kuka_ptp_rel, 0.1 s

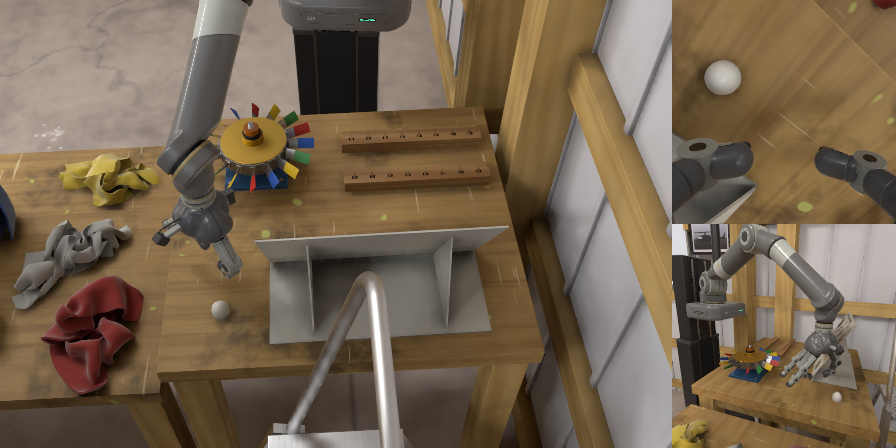R joints 16 57 2 71 -19 62 106, 714 -172 79, -1 0 -100, -72 -69 1, 44, tips 0 -35 158, 30 122 159, 0 33 160, -30 124 157. Torso joints 861. Base. Camera 1544 160 1217, -63 -7 -77, -8 100 -3

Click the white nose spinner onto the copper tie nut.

PTP_REL {A1 -0.54, A2 3.27, A3 0.18, A4 -6.03, A5 -0.91, A6 3.37, A7 -2.61}
GRIP(44.0)
